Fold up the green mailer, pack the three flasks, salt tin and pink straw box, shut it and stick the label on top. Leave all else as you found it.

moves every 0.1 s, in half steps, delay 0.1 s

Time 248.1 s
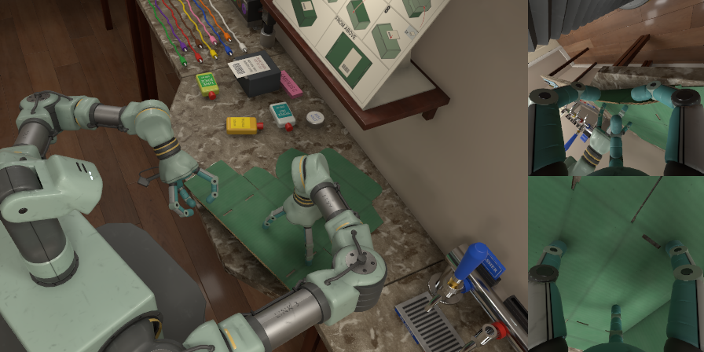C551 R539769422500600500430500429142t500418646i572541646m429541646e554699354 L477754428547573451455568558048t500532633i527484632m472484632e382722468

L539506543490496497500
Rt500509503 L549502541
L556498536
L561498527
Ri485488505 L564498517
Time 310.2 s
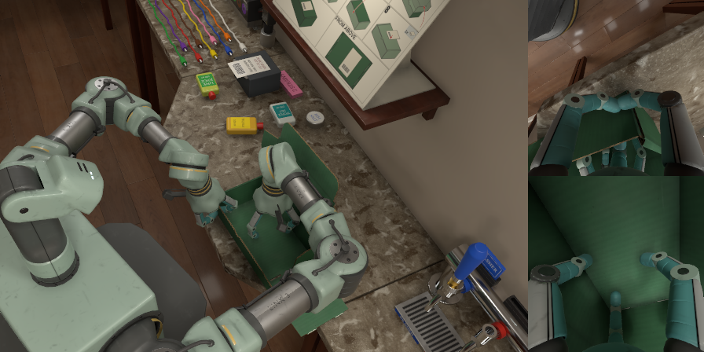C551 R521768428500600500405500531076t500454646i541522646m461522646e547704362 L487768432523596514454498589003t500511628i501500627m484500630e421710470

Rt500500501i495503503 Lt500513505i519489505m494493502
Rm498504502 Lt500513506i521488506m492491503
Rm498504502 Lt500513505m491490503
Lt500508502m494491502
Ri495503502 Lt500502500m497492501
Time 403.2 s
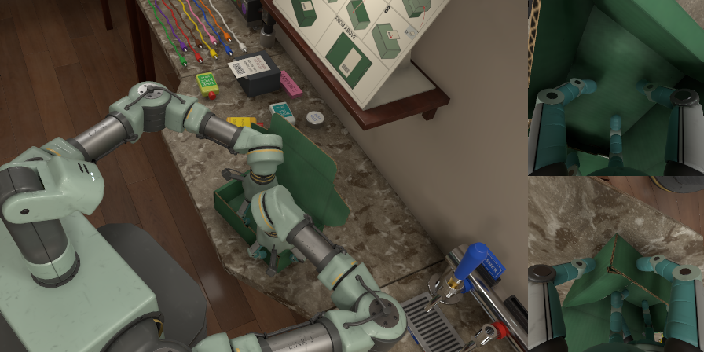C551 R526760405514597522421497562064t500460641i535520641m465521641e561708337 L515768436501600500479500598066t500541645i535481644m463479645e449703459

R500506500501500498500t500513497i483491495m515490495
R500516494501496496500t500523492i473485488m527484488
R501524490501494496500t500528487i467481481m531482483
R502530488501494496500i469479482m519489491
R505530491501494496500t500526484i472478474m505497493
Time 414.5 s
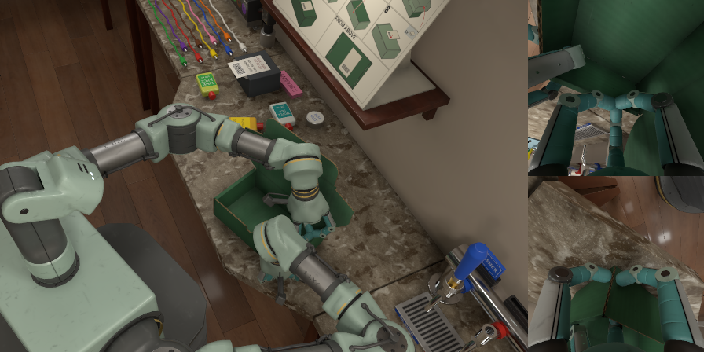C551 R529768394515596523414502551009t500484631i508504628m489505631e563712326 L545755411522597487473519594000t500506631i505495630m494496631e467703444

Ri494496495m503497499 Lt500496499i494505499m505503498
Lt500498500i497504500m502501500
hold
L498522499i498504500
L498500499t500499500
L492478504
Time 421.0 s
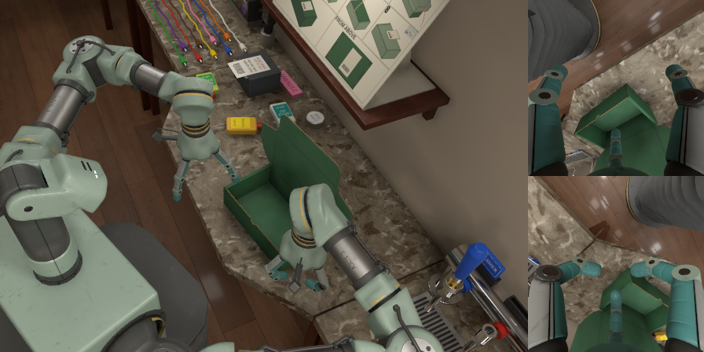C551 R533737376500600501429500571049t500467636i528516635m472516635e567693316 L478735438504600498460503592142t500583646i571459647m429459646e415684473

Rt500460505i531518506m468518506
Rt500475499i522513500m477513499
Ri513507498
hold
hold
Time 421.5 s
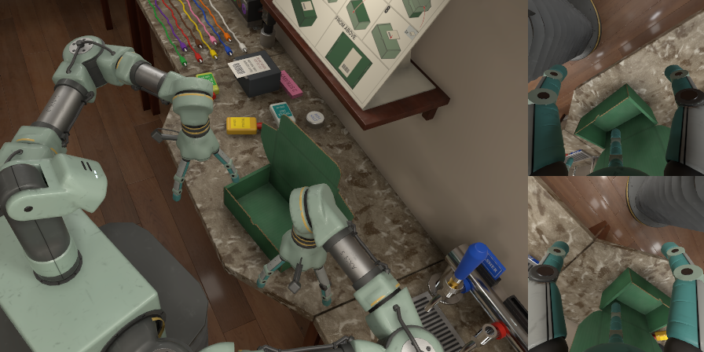C551 R533737376500600501429500571142t500419647i569540647m431540647e567693316 L478735438504600498460503592142t500582646i571459646m429459646e415684473

Rt500499500 B501501497
B505506486
R498498499 B510514469
B515521453
B519526442
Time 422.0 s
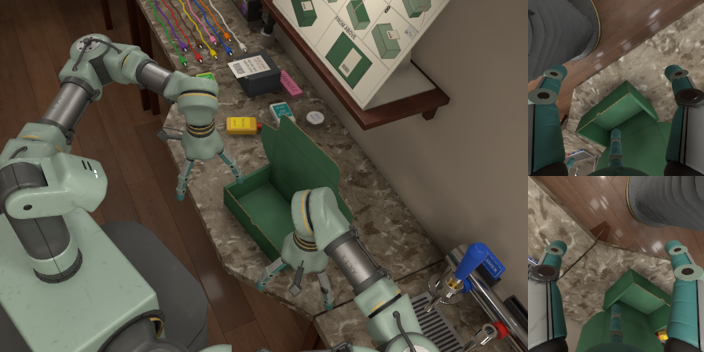C551 R535737374500600501432499574142t500418647i571541647m429541647e565693313 L482734438504600498465503593142t500582646i571459646m429459646e420684477

B522529435
B523530432
B522528435
B519524443
B515519456
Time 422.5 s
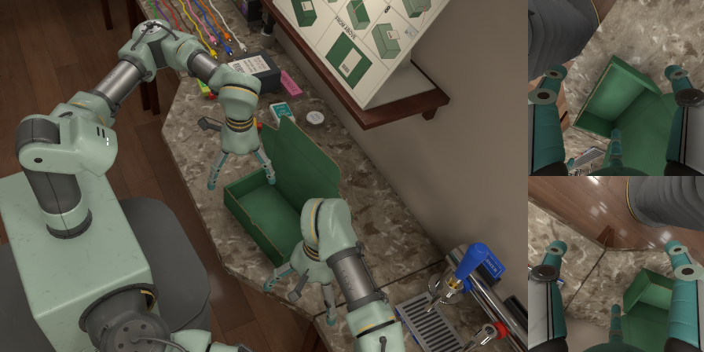C551 R539737368501600500451500587142t500418647i571541647m429541647e554693301 L503735443503600497487504599142t500582646i571459646m429459646e452685494

B510512471
B504505488
hold
hold
hold
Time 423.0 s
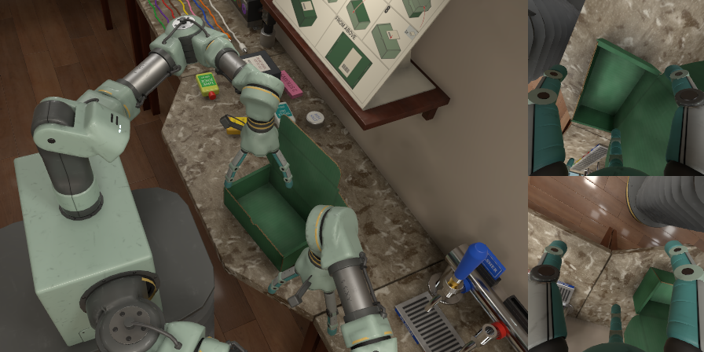C551 R540737365501600500460500592142t500418647i571541647m429541647e550693296 L512735443503600497497504600142t500582646i571459646m429459646e466684498

hold
hold
Rt500509500i493496500m507496500 L489484522t500491500i492504500m508505500
Rt500512500i489494500m510494500 L477468543500500497500t500487500i489506500m511506500
Rt500511500m510494500 L463452568498500496500t500488500i490506500m510506500
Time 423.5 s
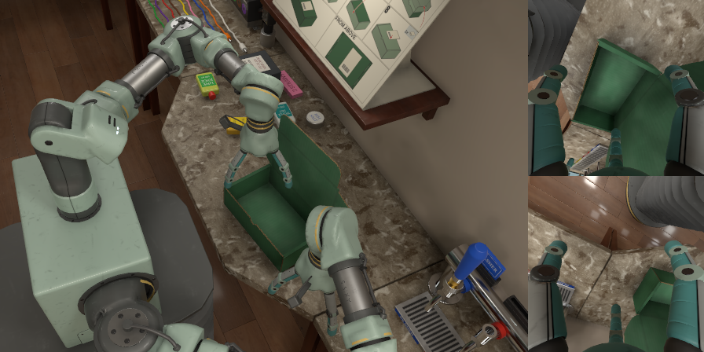C551 R541737365500600500460500592142t500420647i570540647m431540647e550693297 L512735443503600497497503600142t500580647i569460647m431460647e465684498

Rt500508499i491495499m509495499 L458444587498500496500t500499501i496502501m503502501
Rt500506500i490495500m509495500 L455440600498500496500t500489503i483510503m517510503
Rt500505500i490494500m509495500 L457442607498500496500t500501500i499501500m501501500
R498498499t500506500i489494500m510494500 L458448606498500496500t500500499
Rt500507500i496498500m509495500 L465458601t500501499i499501499m501501499
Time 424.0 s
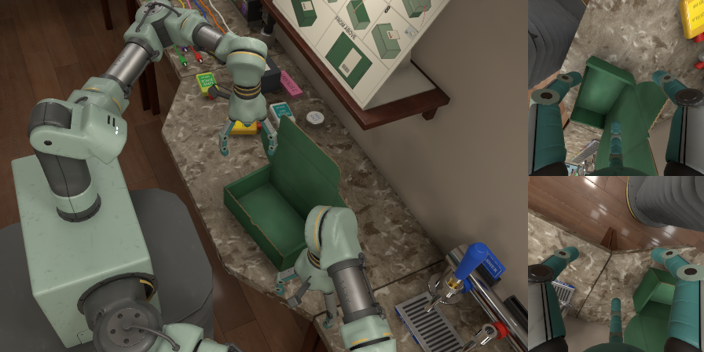C551 R540737365501600501460500592110t500434647i553531647m446531647e550693297 L504724460506600495497505600108t500565649i552470649m448470649e447679506

Rt500508500i496498500m504498500 L471472593500500497500t500486501i482510500m518510500
Rt500508500i497498500m503498500 L479488587t500500499i502498499m498499499
Rt500499500i498499500 L486504582
Rt500505500i488493499m513493499 L492518577502500501500
Rt500501500i499499500m501500500 L498538577i506497499
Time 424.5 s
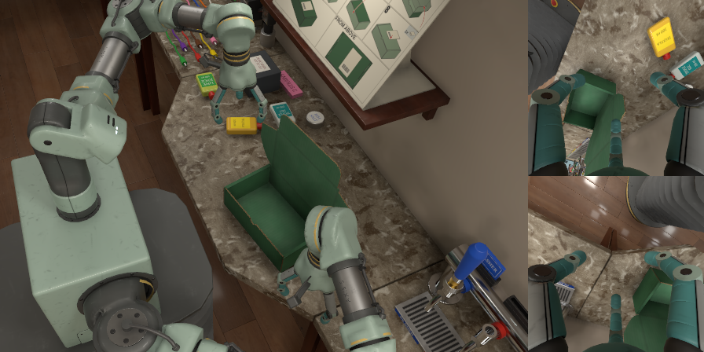C551 R540737365501600500460500592092t500444647i546527647m454526647e550693297 L499720480507600494497506600109t500565647i553469648m447469648e432678510

Rt500505500 L502554578503498503500t500501500
L507572579505498504500m499499500
L508584580505498507500
L511590577505498507500
L509592570506498505500
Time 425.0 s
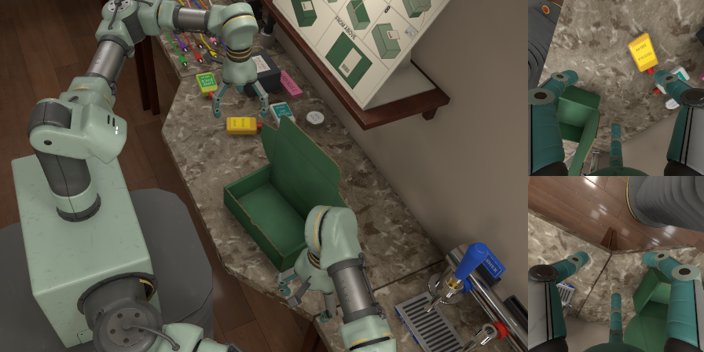C551 R540737365501600500460500592087t500448647i544525647m456526647e550693297 L500731496505600496496504600120t500568646i558466647m441466647e429683511

L509586560506498505500
L507578550506498505500
L506566542
L506556534503500503500
L503546521
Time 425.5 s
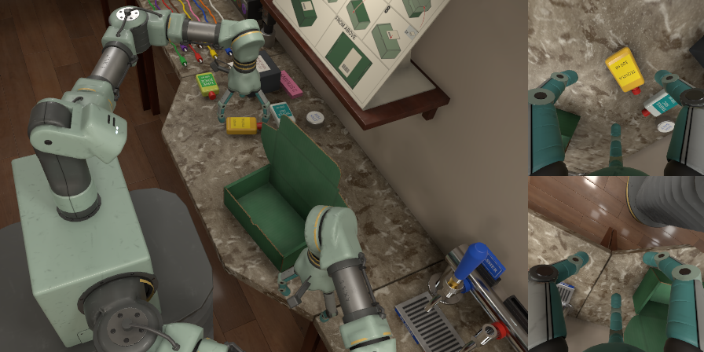C551 R540737365501600500460500592087t500448647i545526647m456526647e550693297 L502749508501600499495501600120t500568646i558466647m441466647e431690511

L501538511
L500524503503500500500
hold
hold
hold
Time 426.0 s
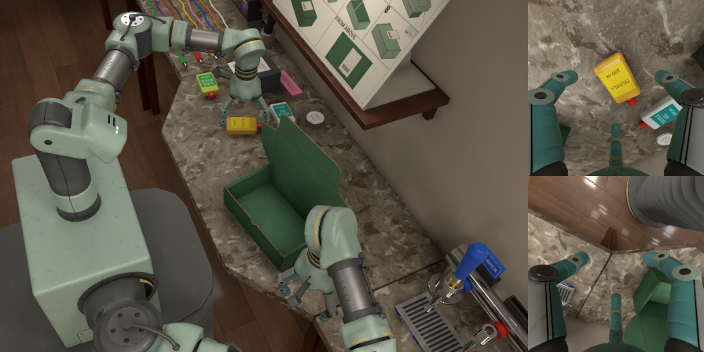C551 R540737365501600500460500592087t500448647i545526647m456526647e550693297 L503756512500600500495500600120t500568646i558466647m441466647e432693511

hold
hold
hold
R498498496
L498496496
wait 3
L498516496500498500500t500495500i497502500m503502500
L497534495t500489500i491505500m509506500
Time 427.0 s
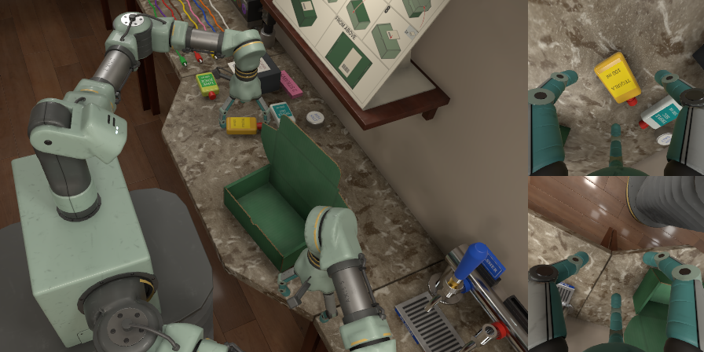C551 R540737365501600500460500592087t500448647i545526647m456526647e550693296 L503756511500600500495500600120t500568646i558466647m441466647e432693511

L498548493t500491501i490506501m510506501
L498548496t500500501i498501500m502501500
L500542497t500502500i498501500m503501500
L498534499t500501499
Lt500497499
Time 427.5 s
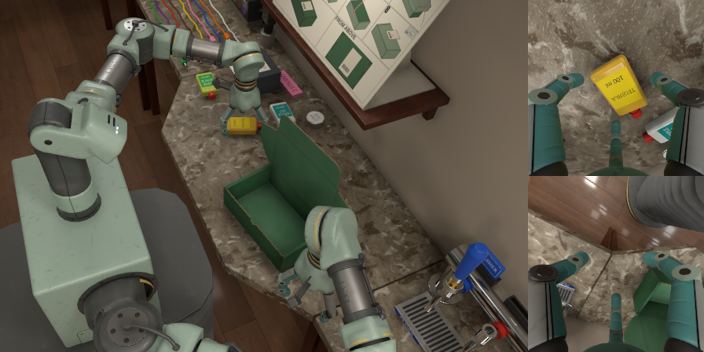C551 R540737365501600500460500592087t500448647i545526647m456526647e550693296 L503765511500600500494500600104t500562647i551471647m449470647e432697511

Li497502500m503502500
Lt500485500i482510499m517510499
L498498496t500497500i499500500m500500499
Li503498500m496498500
hold
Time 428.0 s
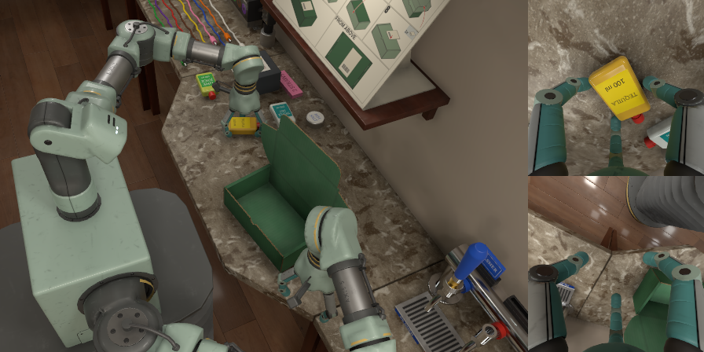C551 R540737365501600500460500592087t500448647i545526647m456526647e550693296 L503767511500600500494500600085t500553647i542475647m457475647e432698510

Lt500503500m496498500
Lt500495500i495503500m506504500
Lt500488500i490506500m510506500
Lt500488500m510506500
Lt500489500i490506500m510506500
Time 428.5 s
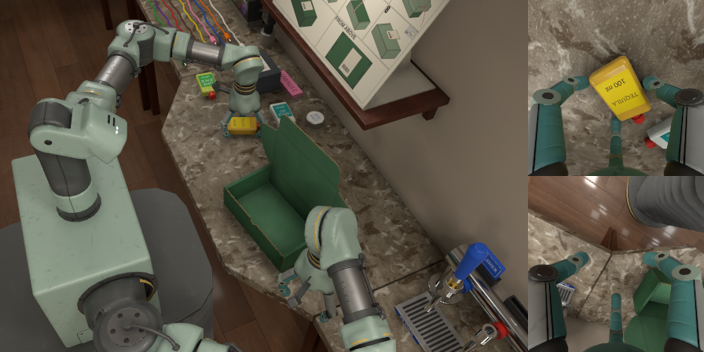C551 R540737365501600500460500592087t500448647i545526647m456526647e550693296 L503768511500600500494500600082t500549647i542475647m458476647e432698510

Lt500500499i499501500m502501500
Lt500495499i493505498m507504498
Lt500489498i488508497m512508497
Lt500486498i486510496m514510496
L498496499t500482497i486511496m514511496
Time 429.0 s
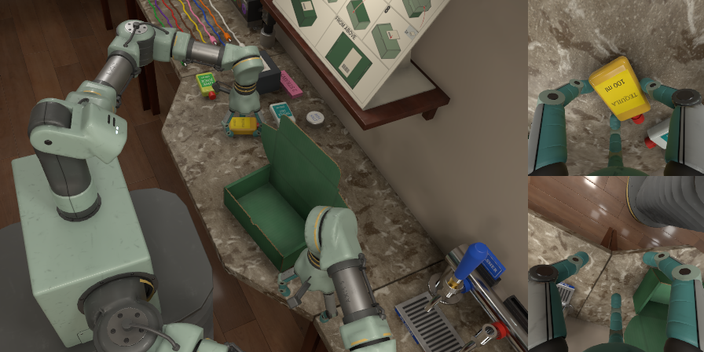C551 R540737365501600500460500592087t500448647i545526647m456526647e550693296 L503768511500600500494500600069t500546646i534478646m466478646e432698510

Lt500481497i489512497m510511498
Lt500482497i492511498m508511498
Lt500483497i488510497m512510497
hold
hold
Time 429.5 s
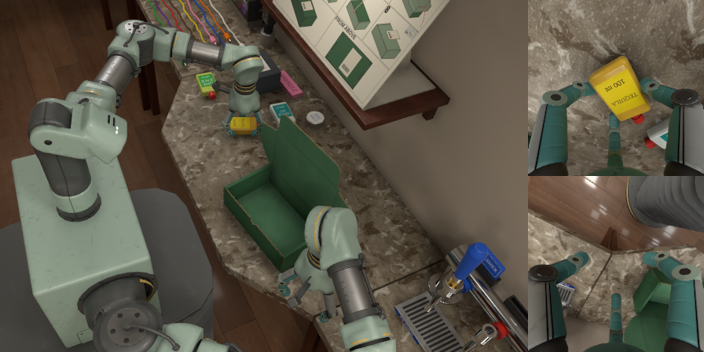C551 R540737365501600500460500592087t500448647i545526647m456526647e550693296 L503768511500600500494500600063t500545647i530479646m470478646e432698510

L500480497i492510497m509512497
L497462495
L487448476498496499500
L476446451500494497500i493511497m507512497
L461450422500490497500e469478505
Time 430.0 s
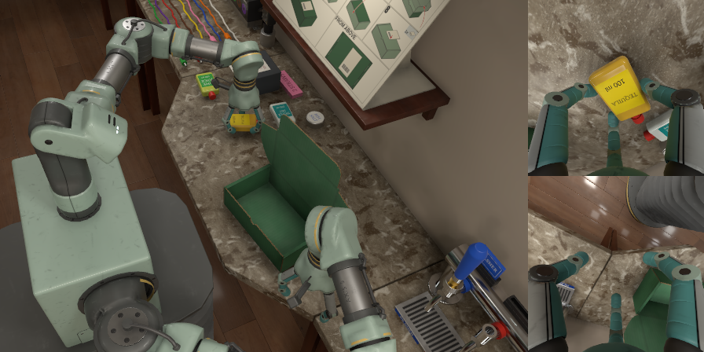C551 R540737365501600500460500592087t500448647i545526647m456526647e550693296 L502763509500600500493500600061t500545647i528479646m472479646e432696511

L453452400500486497500
L452454383500484497500
L459454374500482497500i493512497m507513497
L476454370501480498500
L492454370500480500500
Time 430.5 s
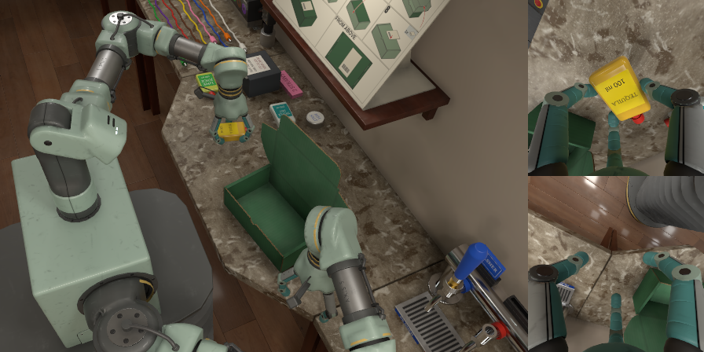C551 R540737365501600500460500592087t500448647i545526647m456526647e550693296 L493753486503600501481500598061t500546647i528479646m472479646e426693511

L511456368500478500500i494513497
L527458371497478500500
L544462373497478500500m506513497
L555466376499478502500
L566472381499478502500
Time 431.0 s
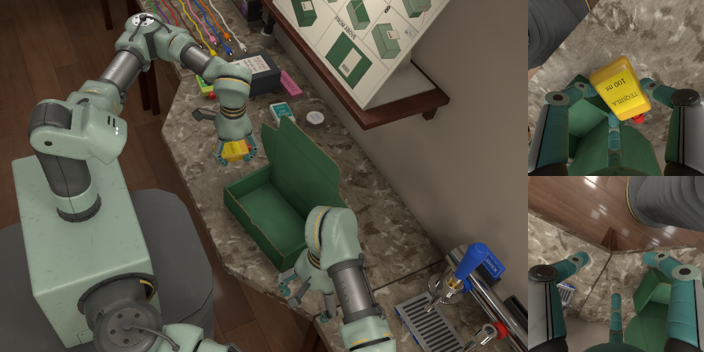C551 R540737365501600500460500592087t500448647i545526647m456526647e550693296 L498746463503600500468500595061t500546647i528480646m472480646e440691509

L577478384499478502500
L581486388499478502500
L584492391499478502500i495512497m505513497
L583498395499480502500
L580504402499480502500
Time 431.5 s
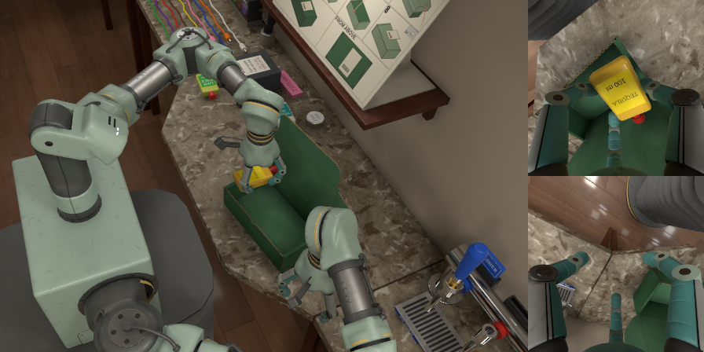C551 R540737364501600500460500592087t500448647i545526647m456526647e550693296 L514743441501600500454500589061t500546647i528480646m472480646e468691497

L572506412500482500500
L564508421500484500500
L557506433500486500500
L549506442498488499500i496513497m504513497
L540506453498490499500
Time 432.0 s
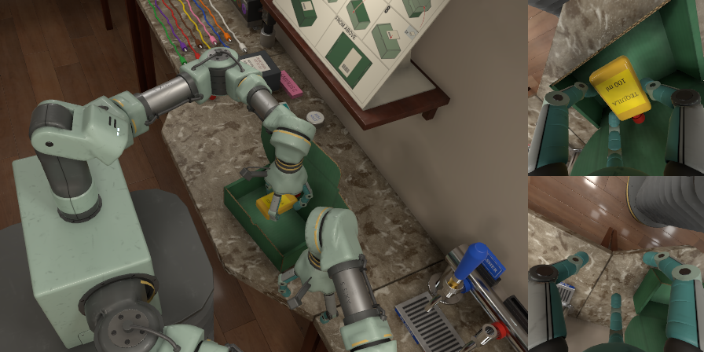C551 R540737364501600500460500592087t500448647i545526647m456526647e550693296 L528745424500600500444500583061t500546647i528480646m472480646e486693482

L531504463498492499500
L519502477
hold
L501498496
Li497512498m503514497
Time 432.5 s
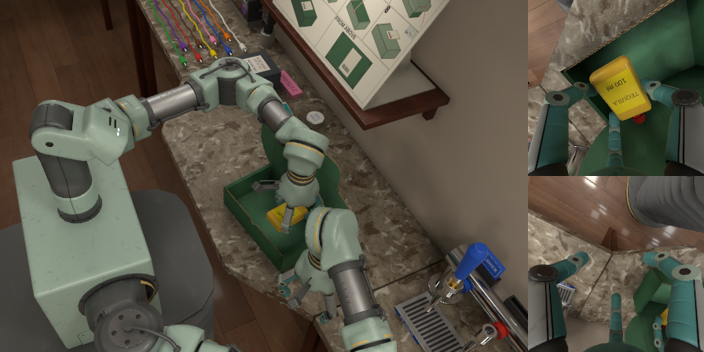C551 R540737364501600501460500592087t500448647i545526647m456526647e550693296 L533746418500600500440500580061t500547647i528481646m472480646e492694475

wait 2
Li491508496m510508496
hold
L495498503
Li492510497m508510497
hold
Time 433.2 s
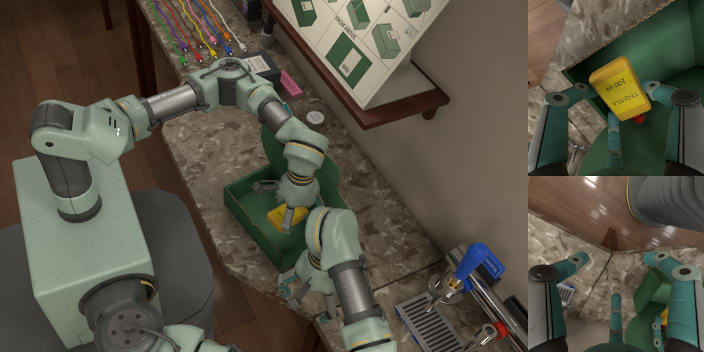C551 R540737364501600501460500592087t500448647i545526647m456526647e550693296 L533746418500600500441500580060t500546647i527479645m473479645e492694475

hold
hold
L500516503i493511497m506511497
L502536507
L502556507
